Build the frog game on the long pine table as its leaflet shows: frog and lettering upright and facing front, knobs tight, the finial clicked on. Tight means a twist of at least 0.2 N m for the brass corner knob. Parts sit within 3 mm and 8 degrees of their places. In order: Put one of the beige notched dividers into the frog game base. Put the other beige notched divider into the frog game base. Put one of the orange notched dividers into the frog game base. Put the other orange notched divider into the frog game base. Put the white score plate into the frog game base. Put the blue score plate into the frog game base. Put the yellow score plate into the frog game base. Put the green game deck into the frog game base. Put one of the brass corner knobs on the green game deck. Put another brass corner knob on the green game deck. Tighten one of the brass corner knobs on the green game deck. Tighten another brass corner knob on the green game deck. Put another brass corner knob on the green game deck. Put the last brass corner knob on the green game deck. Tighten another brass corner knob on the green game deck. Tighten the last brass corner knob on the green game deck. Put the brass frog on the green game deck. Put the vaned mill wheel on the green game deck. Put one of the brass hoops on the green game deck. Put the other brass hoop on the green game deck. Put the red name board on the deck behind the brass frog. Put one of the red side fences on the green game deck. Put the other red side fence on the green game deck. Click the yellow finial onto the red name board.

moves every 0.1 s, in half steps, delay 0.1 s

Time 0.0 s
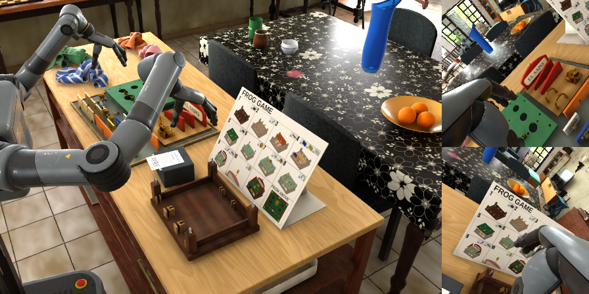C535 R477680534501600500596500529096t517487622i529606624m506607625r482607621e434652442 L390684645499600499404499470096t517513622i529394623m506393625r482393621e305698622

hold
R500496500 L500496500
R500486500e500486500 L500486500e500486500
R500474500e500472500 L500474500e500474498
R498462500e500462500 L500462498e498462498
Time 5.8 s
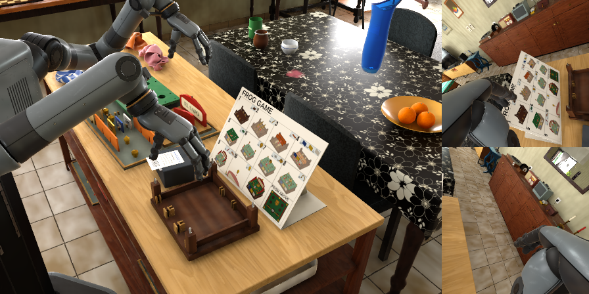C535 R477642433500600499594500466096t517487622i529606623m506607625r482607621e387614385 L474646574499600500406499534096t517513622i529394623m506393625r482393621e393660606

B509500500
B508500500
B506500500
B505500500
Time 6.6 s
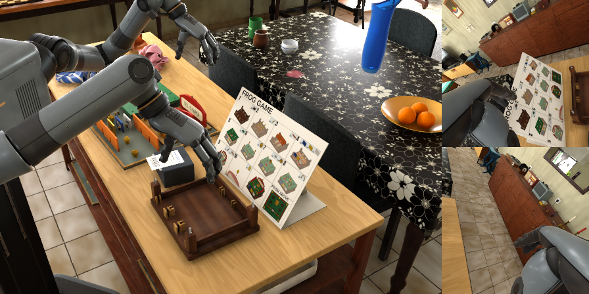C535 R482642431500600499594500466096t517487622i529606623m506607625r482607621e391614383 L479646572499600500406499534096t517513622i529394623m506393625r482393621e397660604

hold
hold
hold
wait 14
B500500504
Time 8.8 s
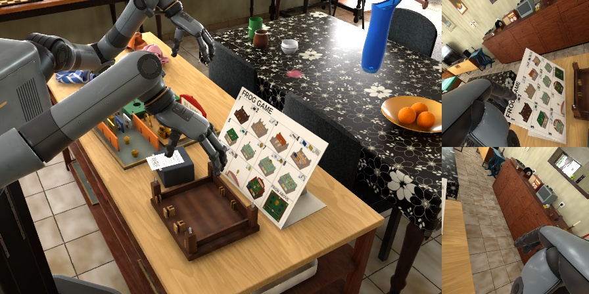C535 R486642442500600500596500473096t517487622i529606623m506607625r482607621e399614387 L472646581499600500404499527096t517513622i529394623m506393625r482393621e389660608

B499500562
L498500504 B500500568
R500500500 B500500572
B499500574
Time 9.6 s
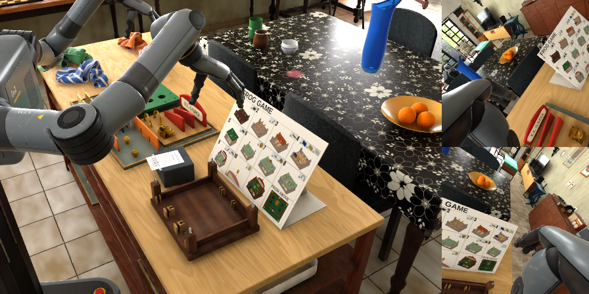C535 R495642507500600499599500515096t517487622i529606623m506607625r482607621e438614422 L424646629499600499401499485096t517513622i529394623m506393625r482393621e337660618

B500500550
B500500538
R502500496 L502500496 B500500525
R502500494 L504500496 B499500512
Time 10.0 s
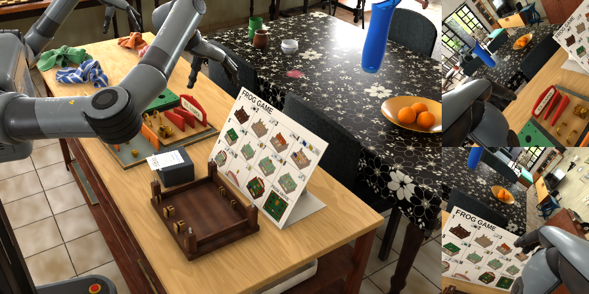C535 R492641526501600499596500527096t517487622i529606623m506607625r482607621e447614434 L407646638500600499404499473096t517513622i529394623m506393625r482393621e322661617

R502500494 L504498496
hold
hold
hold
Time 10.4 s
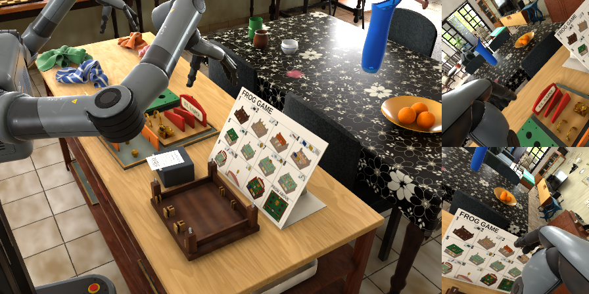C535 R492641526501600500596500528096t517487622i529606623m506607625r482607621e447614434 L407646638499600499404499472096t517513622i529394623m506393625r482393621e322660617

hold
hold
hold
hold
R500502500
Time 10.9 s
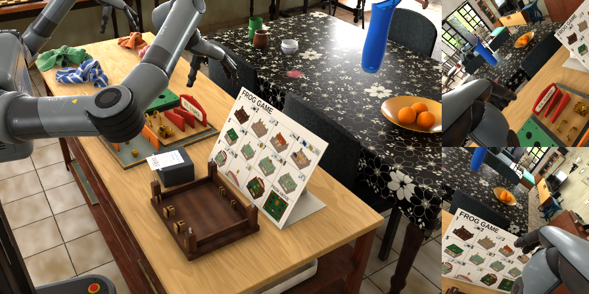C535 R492642526501600500596500528096t517487622i529606624m506607625r482607621e447614434 L407646638499600499404499472096t517513622i529394623m506393625r482393621e322660617

R504508500502502502500
R508520499506504506500
R512534499509506511500
R514548497513510515500e499522488
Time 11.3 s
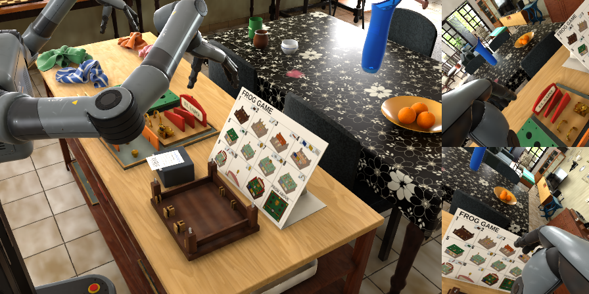C535 R493645526498600503597502526096t517487622i529606623m506607625r482607621e447616434 L407646638499600499404499472096t517513622i529394623m506393625r482393621e322660617

R514558501519512519500e499528486
R505558510526512524500e499534486
R486546525534508530500e499534486
R463518543538504531500e499526488
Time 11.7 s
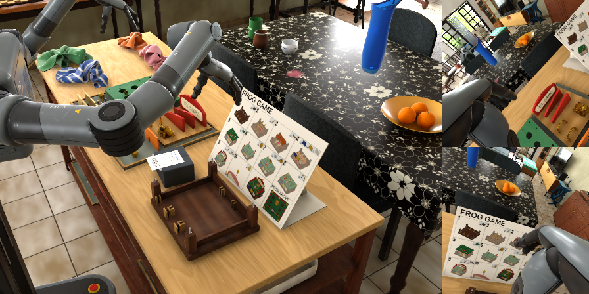C535 R494657529482596520597514519096t517487622i529606623m506607625r482607621e447623431 L407646638499600499404499472096t517513622i529394623m506393625r482393621e321660617

R447490552542500531500e497524490
R440468558547498535500e497524492
R438452556551498539500e498526494
R439436552553500542500e495530490
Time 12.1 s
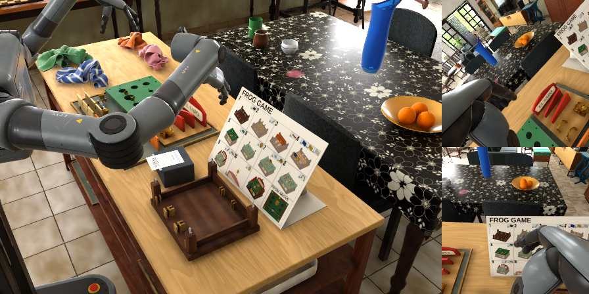C535 R481653542459577550591531527096t517487622i529606623m506607625r482607621e446628429 L407646638499600499404499472096t517513622i529394623m506393625r482393621e322660617

R449424546555502546500e495530492
R458408537560506552500e493536490
R474398526560510558500e491538489
R493390511560512562500e491534489
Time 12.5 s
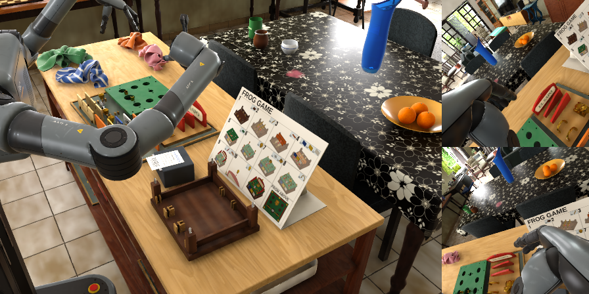C535 R471634552442531575578547541096t517487622i529606623m506607625r482607621e445635427 L407646638499600499404499472096t517513622i529394623m506393625r482393621e322660617

R514386495563516568500e489538487
R537392477561518572500e487540487
R559402462557520576500e485542487
R583418448556522582500e483544487
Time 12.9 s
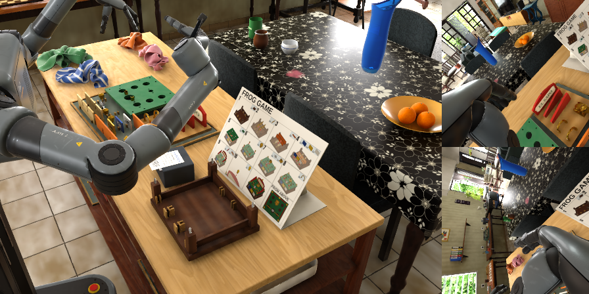C535 R474610552449473582559558556096t517487622i529606623m506607625r482607621e443641425 L407646638499600499404499472096t517513622i529394623m506393625r482393621e322660617

R602442435552524587500e483542487
R615472426548524591500e481540485
R621504419547524593500e479540485
R621536417543524595500e477540486
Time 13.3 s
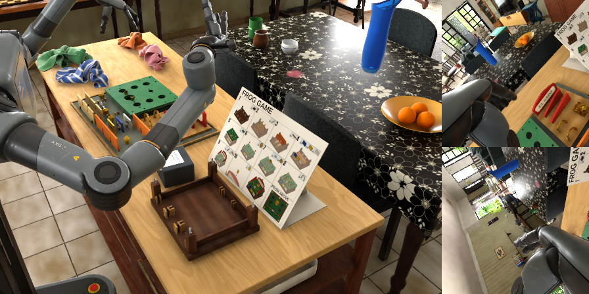C535 R501595535506422562527561575096t517487622i529606623m506607625r482607621e438651421 L407646638499600499404499472096t517513622i529394623m506393625r482393621e322660617

R615570420537520596500
R601598425533518598500
R583620430531516598500e475536486
R564638433529514598500e473536486
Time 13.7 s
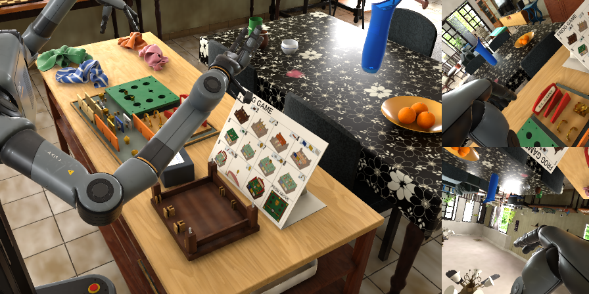C535 R527613516569436535498547588096t517487622i529606623m506607625r482607621e433658418 L407646638499600499404499472096t517513622i529394623m506393625r482393621e322660617

R542646439525510599500e473530484
R520646438523510599500e473524482
R507648423519514601500e470520476
R502640390515522599500e470512470
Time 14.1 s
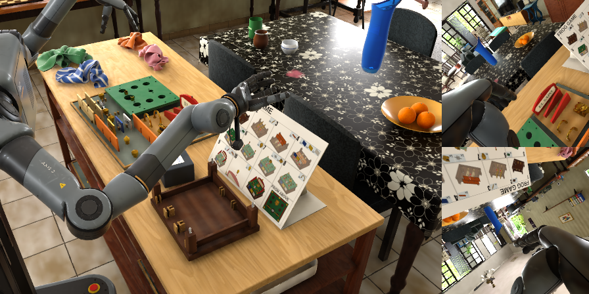C535 R536648501598497521480519596096t517487622i529606623m506607625r482607621e426664413 L407646638499600499404499472096t517513622i529394623m506393625r482393621e322660617

R497618364510530593500e471502464
R484596357508532586500e473494462
R468580364508530580500e475492464
R455564375507528574500e476490466
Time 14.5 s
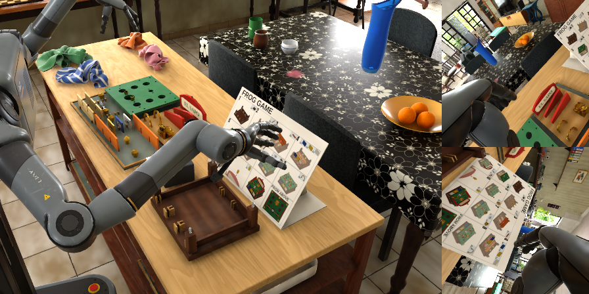C535 R534673476585553506493501600096t517487622i529606623m506607625r482607621e421664407 L407646638499600499404499472096t517513622i529394623m506393625r482393621e322660617

R446548389507526566500e476490470
R441534406506524560500e478490473
R440522418506522556500e482488475
R443512428505518550500e485490479
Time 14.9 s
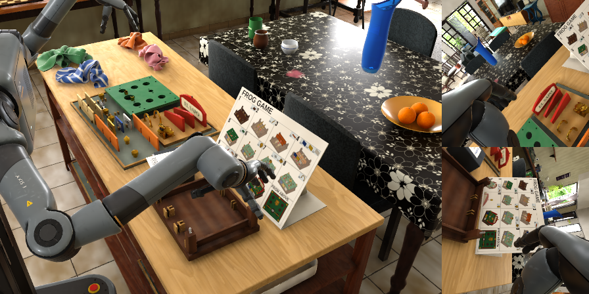C535 R519686449543590498515495599096t517487622i529606623m506607625r482607621e414662398 L407646638499600499404499472096t517513622i529394623m506393625r482393621e322660617

R446506438505514542500e487490481
R450502449504512536500e487490485
R459496457502510532500e491490489
R466494466502508526500
